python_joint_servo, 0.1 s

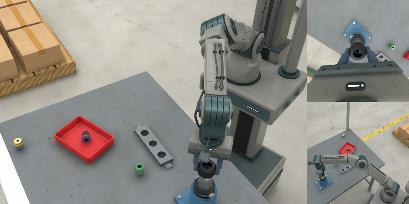R joints -5 52 41 51 -31 85 -171, 670 242 202, 0 -1 -100, 46 -89 1, 50. Torso joints 512. Base. Camera 1307 595 1096, -56 -48 -67, -65 76 0
arm.servo_j([-0.092, 0.908, 0.707, 0.897, -0.547, 1.491, -2.988])
arm.gripper.move(0.050)
torso.move(0.512)
base.move(0.000, 0.000, 0.000)

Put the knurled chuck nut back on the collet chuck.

arm.servo_j([-0.086, 0.913, 0.705, 0.921, -0.549, 1.464, -2.982])
arm.gripper.move(0.040)
